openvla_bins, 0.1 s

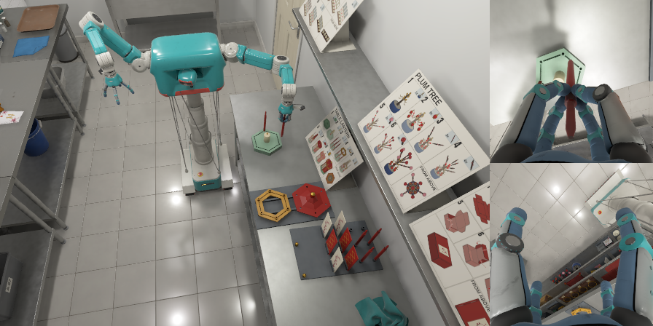R -685 -379 1717, 0 59 81, 99 -14 10, 126, tips 0 -73 123, 72 0 123, 0 72 123, -72 0 123. L 226 -247 1799, -1 60 80, 56 66 -49, 8, tips 0 9 123, 11 0 122, 0 -12 122, -11 0 123. Base. Camera 2451, 0 -59 -81

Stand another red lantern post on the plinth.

128 128 128 128 128 128 255 128 128 128 128 128 128 128 128 128 128 128 128 128 128 128 128 128 128 0 128 128 128 128 128 128 128 128 128 128 128 128 113 128 128
